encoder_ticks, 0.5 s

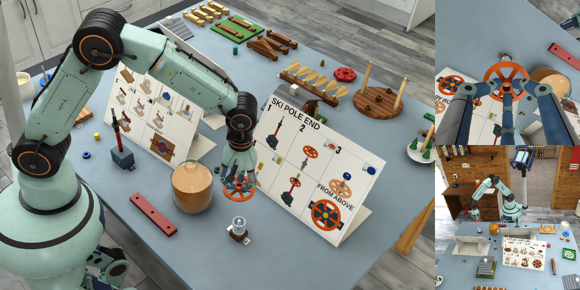R joints 27 21 99 3 53 -139, 431 -227 236, 0 -1 -100, -33 94 -1, 19, tips 0 -19 146, 14 8 146, -15 9 146. Torso joints 286. Base. Camera 52 -941 1169, 29 65 -70, 91 -41 0
2360,2291,3180,2087,2648,472,19,0,-19,146,14,8,146,-15,9,146,286,0,0,2048

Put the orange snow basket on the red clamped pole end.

2244,2132,3366,2072,2619,429,4,0,-8,141,2,0,139,-3,0,139,286,0,0,2048
